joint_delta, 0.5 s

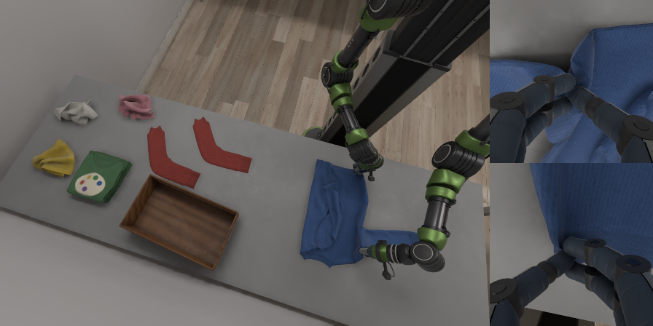R joints -32 -15 108 45 -81 100, 297 19 831, -1 12 -99, 32 -94 -11, 0, tips 0 -7 144, 12 2 146, -12 0 145. L joints -6 26 65 38 -77 107, 639 98 863, 0 0 -100, 27 -96 0, 0, tips 0 7 145, 12 -5 147, -12 -5 147. Torso joints 699. Base. Camera 796 -367 1835, -32 -12 -94, -37 93 1

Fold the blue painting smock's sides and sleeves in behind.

R542472514538532500501t500523487i500480489m500484491 L468522471500502494500t500473484i500523488m500521489 B500500500
